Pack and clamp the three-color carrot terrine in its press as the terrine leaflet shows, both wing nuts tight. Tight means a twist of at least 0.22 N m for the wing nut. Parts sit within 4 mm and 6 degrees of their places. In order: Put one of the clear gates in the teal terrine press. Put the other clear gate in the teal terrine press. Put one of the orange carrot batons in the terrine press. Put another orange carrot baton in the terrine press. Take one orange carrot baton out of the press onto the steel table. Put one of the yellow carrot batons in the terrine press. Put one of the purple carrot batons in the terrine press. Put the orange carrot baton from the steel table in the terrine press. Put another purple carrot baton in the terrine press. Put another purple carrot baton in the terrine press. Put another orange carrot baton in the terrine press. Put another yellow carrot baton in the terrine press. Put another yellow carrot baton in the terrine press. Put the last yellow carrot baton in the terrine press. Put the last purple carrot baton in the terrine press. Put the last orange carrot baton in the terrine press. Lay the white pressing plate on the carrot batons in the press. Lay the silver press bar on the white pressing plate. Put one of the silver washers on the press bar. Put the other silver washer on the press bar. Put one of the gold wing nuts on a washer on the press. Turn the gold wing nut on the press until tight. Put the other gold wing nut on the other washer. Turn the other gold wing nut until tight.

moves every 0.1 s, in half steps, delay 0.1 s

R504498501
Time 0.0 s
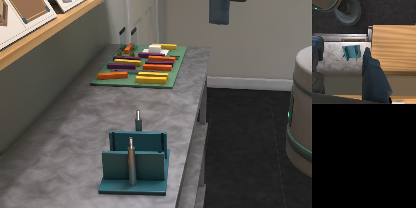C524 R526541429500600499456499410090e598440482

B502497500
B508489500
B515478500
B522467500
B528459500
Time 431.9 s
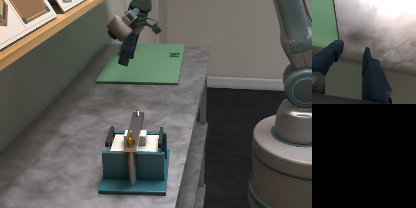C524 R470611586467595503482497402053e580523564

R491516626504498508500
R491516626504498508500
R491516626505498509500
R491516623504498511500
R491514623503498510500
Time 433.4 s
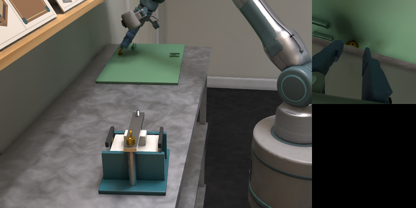C524 R463625684447584505489500401053e561550611

R499496502502500501500
R500498497
hold
hold
hold
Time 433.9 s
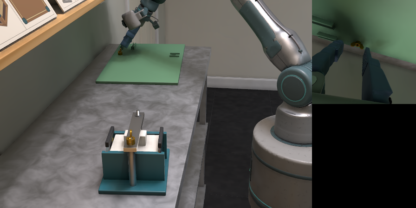C524 R463625686446584506489500401053e561551613

R499496494
R501496493
hold
hold
R500496497
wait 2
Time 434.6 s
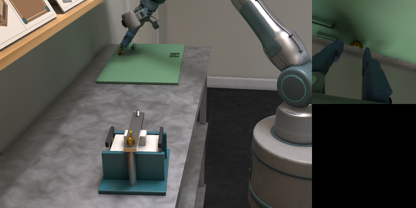C524 R463625686446584506489500401053e561551613

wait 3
R491508498
R480520499500502500500
R473530502
R472532503500502500500
R478528503
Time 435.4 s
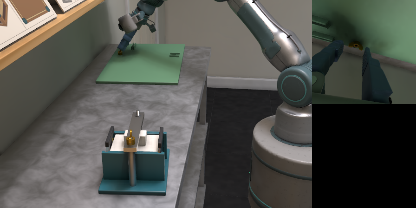C524 R459630686446584506489500401053e558554614

R484520500
R493508499
hold
hold
R501496496500500500460
R501496496500500500460
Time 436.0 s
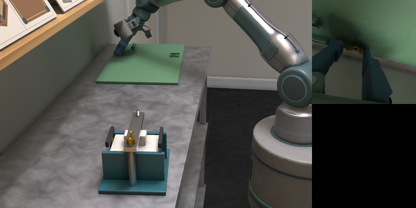C524 R455635687446584507488500401053e555558616

R501498498500500500460
R501498498502500501460
R501498498502500501490
R502498497500500500490
R502498497500500500490
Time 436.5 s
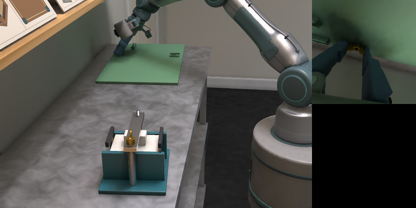C524 R455635687446584507488500401044e555558616

hold
hold
R500498497
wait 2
R500480497
R501464496
R504460488
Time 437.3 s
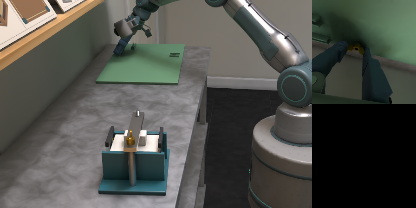C524 R455633687446584507488500401044e555558615

R506466477
R510474449500496500500
R517482421502494501500
R521482397502492501500
R525478379500490500500
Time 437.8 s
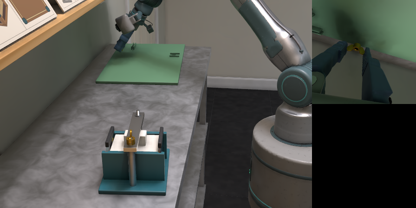C524 R458626674445583506491501400044e559548608

R523476372500490500500
R524476371500488500500
R523476372498488499500
R523474372498488499500
R523472372498490499500
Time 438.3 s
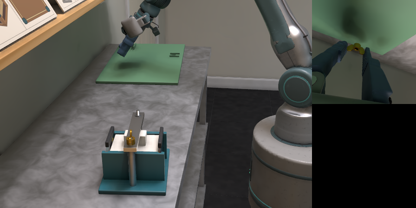C524 R464620640444583502500502400044e570532588

R523472372500490497500
R521472374500488497500
R520474373497488498500
R520472373497488498500
R521472374498488499500
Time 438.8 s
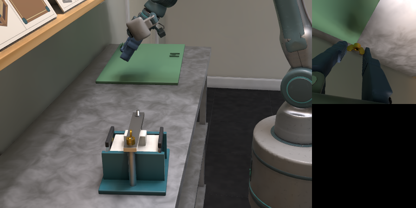C524 R470614606445583496509502400044e583523571

R520472375498490499500
R519472374498490499500
R520472373498488499500
R520472373498488499500
R520474373498488499500
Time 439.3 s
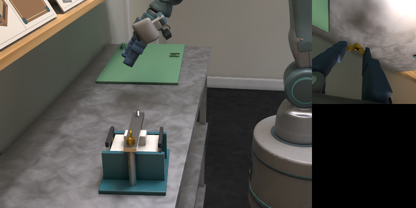C524 R475607571446584491519502402044e596519560

R519474374498488499500
R520476373498490499500
R520476373498490499500
R520478373497488500500
R518480371497488500500
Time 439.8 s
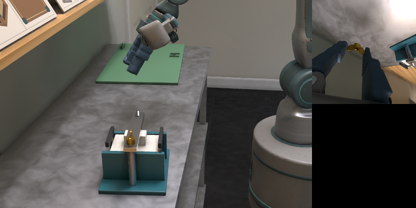C524 R480601537448584487528502404044e604518556

R517484370497488500500
R517488370497488500500
R516494372497488500500
R516498372497488500500
R514504380496490499500
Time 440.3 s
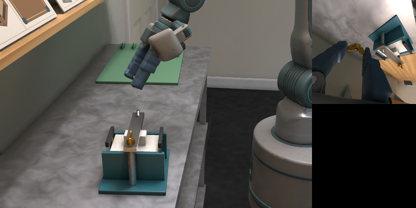C524 R485599502449584480538501407044e602518553

R512510395497492500500
R507510424497494500500
R504506450497496500500
R503502477
hold
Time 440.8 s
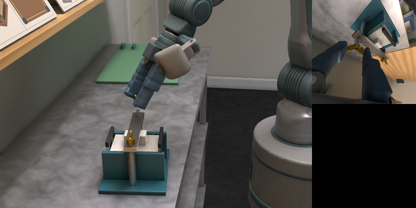C524 R487602481451584476543500410044e595519546

hold
hold
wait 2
R503498502
R503498505
hold
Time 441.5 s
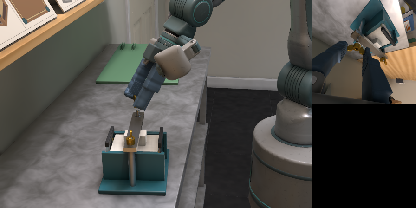C524 R487602480451584476543499410044e595520546

hold
hold
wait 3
R502506501502498501500
R500516503503498500500
R500518503
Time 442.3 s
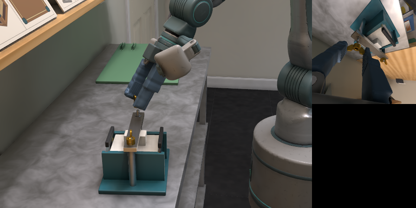C524 R487603481451584476544500410044e595520546

R503512502
hold
hold
hold
hold
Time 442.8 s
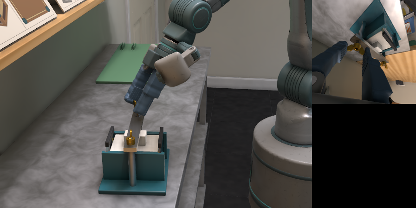C524 R487606481451584477544501410044e593520545

R502502501
R500508500500504500500
R499506502500512500500
R497502500500520500500
R494500501500528500500
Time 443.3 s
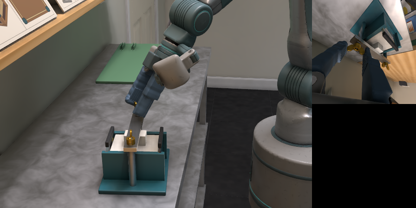C524 R487607481450584480538501408044e593520545

R492500501499532502500
R492500501499534502500
R490498503499534502500
R492498504499534502500
R492498504500534503500
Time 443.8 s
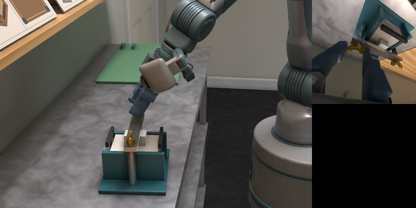C524 R485607482447585496508501400044e590521540

R492498504500534503500
R491498505499532502500
R493498505499528502500
R493498505500520503510
R495498503500512503500
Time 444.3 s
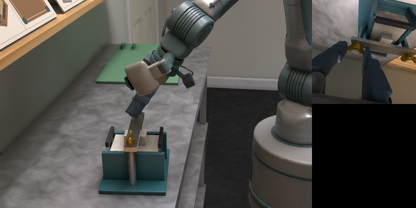C524 R484608482448585512479501402044e585523535

R496498502499504502500
hold
R504496501500498500536
R507496498500500497500
R509496495497500490500
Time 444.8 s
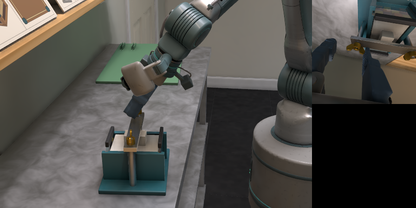C524 R483608483448585514476501403081e584524533

R515496494493500479500
R521494496491500470500
R525494494490500461500
R526492493490500458500
R526492493488500460500
